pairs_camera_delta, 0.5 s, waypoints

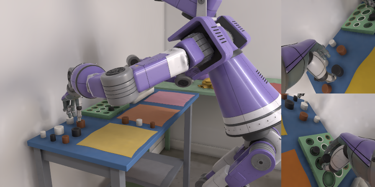R -135 30 1417, 2 96 27, -99 6 -13, 26, tips 15 25 124, 24 66 126, 6 67 125, -10 43 55. L -278 99 1126, 2 96 27, 62 20 -76, 55, tips 15 -12 124, 24 -82 125, 6 -82 125, -10 -40 66. Base. Camera 484, -2 -96 -27

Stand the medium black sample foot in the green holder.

R: position x=+0 y=+7 z=+2 rotation rx=+0.0 ry=-0.1 rz=+0.3 grip=-15 thumb thumb_x=+2 thumb_y=+16 thumb_z=-4 index index_x=-2 index_y=-11 index_z=-3 middle middle_x=+0 middle_y=-4 middle_z=-1 ring ring_x=+0 ring_y=-1 ring_z=+1 | L: position x=+0 y=+0 z=+0 rotation rx=+0.0 ry=-0.1 rz=+0.0 grip=+1 thumb thumb_x=+0 thumb_y=+0 thumb_z=+0 index index_x=+0 index_y=-1 index_z=+0 middle middle_x=+0 middle_y=+0 middle_z=+0 ring ring_x=+0 ring_y=+0 ring_z=+0 | base forward=+0 left=+0 turn_left=+0.0
